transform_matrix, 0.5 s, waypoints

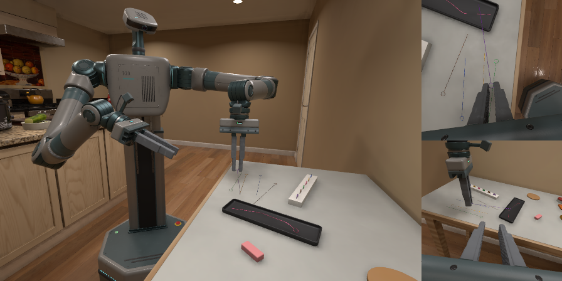R 635 111 128, 36 83 -43, 92 -39 0, 30. L 621 331 57, 14 -5 -99, -34 -94 0, 11. Camera 1265 58 304, -94 26 -22, 26 97 2
right matrix: 0.168 0.919 0.357 0.635 0.401 -0.394 0.827 0.111 0.900 0.005 -0.435 0.128; gripper: 0.030
left matrix: 0.931 -0.338 0.139 0.621 -0.333 -0.941 -0.054 0.331 0.149 0.004 -0.989 0.057; gripper: 0.011

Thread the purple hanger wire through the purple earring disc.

right matrix: 0.168 0.919 0.357 0.635 0.401 -0.394 0.827 0.110 0.900 0.005 -0.435 0.128
left matrix: 0.923 0.366 0.120 0.637 0.363 -0.931 0.045 0.333 0.128 0.002 -0.992 0.057; gripper: 0.010
